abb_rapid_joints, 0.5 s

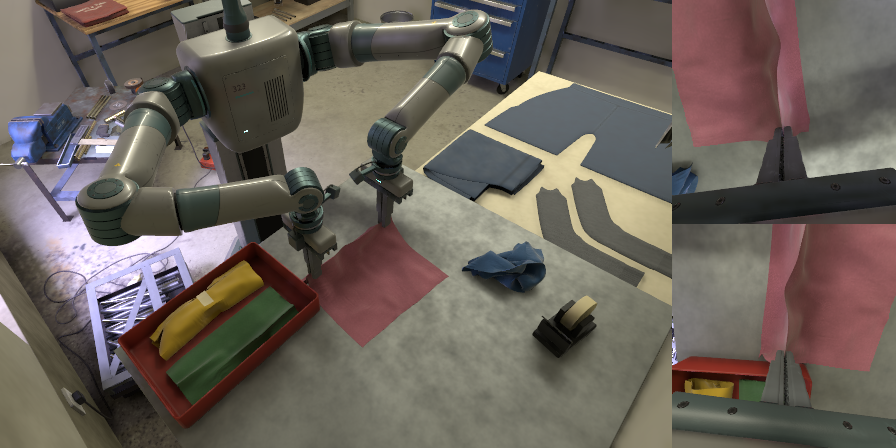R joints 98 32 -99 107 -85 84 -24, 576 -129 73, 0 0 -100, 99 13 0, 3. L joints 108 28 -111 112 -80 73 -3, 544 103 73, 0 0 -100, -99 -14 0, 3. Torso joints 656. Base. Camera 1130 -391 887, -58 35 -73, 56 83 -5
T_ROB_R: MoveAbsJ [97.8,32.4,-98.8,107.2,-85.5,83.7,-23.6], vmax, fine, tool0;
T_ROB_R: g_MoveTo 2.6;
T_ROB_L: MoveAbsJ [107.5,28.1,-111.3,111.8,-80.2,72.8,-2.7], vmax, fine, tool0;
T_ROB_L: g_MoveTo 2.6;
Set_torso [656.5];
Set_base [0.0,0.0,0.0];

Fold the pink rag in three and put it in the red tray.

T_ROB_R: MoveAbsJ [101.8,30.2,-96.1,102.8,-80.4,87.5,-26.9], vmax, fine, tool0;
T_ROB_R: g_MoveTo 3.3;
T_ROB_L: MoveAbsJ [112.1,29.8,-109.0,109.5,-74.4,76.9,-6.7], vmax, fine, tool0;
T_ROB_L: g_MoveTo 3.2;
Set_torso [657.8];
Set_base [-0.1,-0.1,0.0];
